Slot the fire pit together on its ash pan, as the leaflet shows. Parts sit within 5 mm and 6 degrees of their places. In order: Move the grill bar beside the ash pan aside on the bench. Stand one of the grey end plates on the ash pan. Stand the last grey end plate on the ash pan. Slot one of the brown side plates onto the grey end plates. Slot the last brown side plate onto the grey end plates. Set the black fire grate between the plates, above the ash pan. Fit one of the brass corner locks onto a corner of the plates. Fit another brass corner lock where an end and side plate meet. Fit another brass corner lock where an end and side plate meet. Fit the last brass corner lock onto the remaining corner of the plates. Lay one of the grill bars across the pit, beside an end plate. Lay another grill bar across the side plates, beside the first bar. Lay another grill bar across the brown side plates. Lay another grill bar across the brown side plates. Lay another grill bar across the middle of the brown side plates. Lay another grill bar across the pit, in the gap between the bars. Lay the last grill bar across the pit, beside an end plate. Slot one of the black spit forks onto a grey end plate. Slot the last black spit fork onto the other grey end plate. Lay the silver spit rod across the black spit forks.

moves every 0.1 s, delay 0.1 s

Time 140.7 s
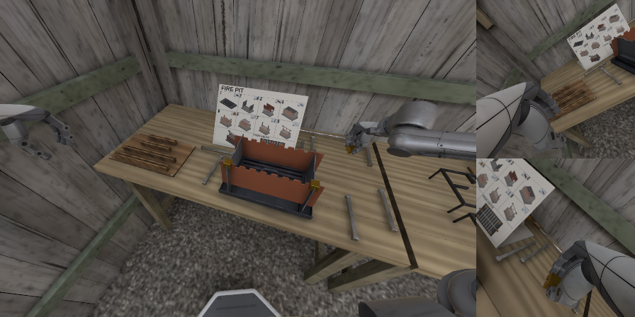C546 R614617375500600501499499600021t515531634i524569635m507569635r489564632e652541272 L384579335500600500480500402039t514477634i525422636m506422635r489420631e354520225

R445486503500482501500t499512497i500493498
R445486503500482501500t499511497
R446487503500482501500t499511497i500494498m500496498
R446487503500482500500t499511497
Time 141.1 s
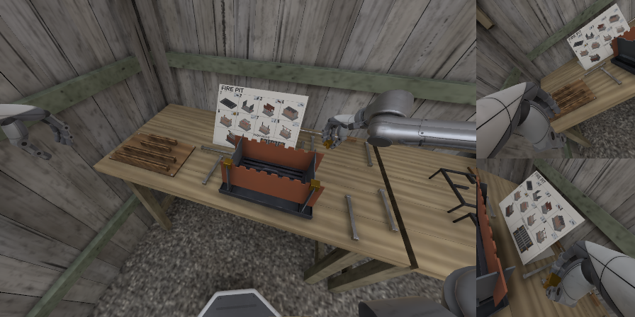C546 R591612377500600501472499596021t515531634i525569635m507569635r489564632e648542281 L384579335500600500480500402039t514477634i525422636m506422635r489420631e354520225

R445487503500481500500t499511497
R446486503500482501500t499511497
R446486504500482501500t499512496i499493498
R446486503500482501500t499513496m499495498e475500535
